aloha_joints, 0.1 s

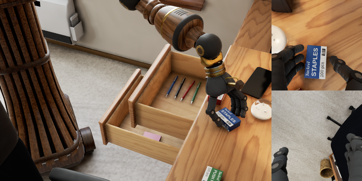R joints 45 21 51 15 -98 -103, 661 -452 825, 0 0 -100, 0 100 0, 126, tips 0 -75 145, 23 74 147, 0 74 147, -23 74 147. L joints 26 37 57 35 -59 84, 657 602 779, 49 12 -87, 23 -97 0, 57, tips 0 38 145, 23 -37 147, 0 -37 147, -23 -36 146. Torso joints 744. Camera 1294 128 1635, -69 20 -69, 33 94 -6
[0.460, 0.638, 1.002, 0.615, -1.036, 1.463, 0.46, 0.000, 0.038, 0.145, 0.023, -0.037, 0.147, 0.000, -0.037, 0.147, -0.023, -0.036, 0.146, 0.788, 0.368, 0.886, 0.258, -1.705, -1.802, 1.00, 0.000, -0.075, 0.145, 0.023, 0.074, 0.147, 0.000, 0.074, 0.147, -0.023, 0.074, 0.147, 0.744]

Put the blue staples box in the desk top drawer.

[0.461, 0.637, 0.998, 0.616, -1.033, 1.461, 0.42, 0.000, 0.035, 0.145, 0.023, -0.034, 0.147, 0.000, -0.034, 0.147, -0.023, -0.033, 0.146, 0.789, 0.367, 0.885, 0.257, -1.704, -1.802, 1.00, 0.000, -0.075, 0.145, 0.023, 0.074, 0.147, 0.000, 0.074, 0.147, -0.023, 0.074, 0.147, 0.744]
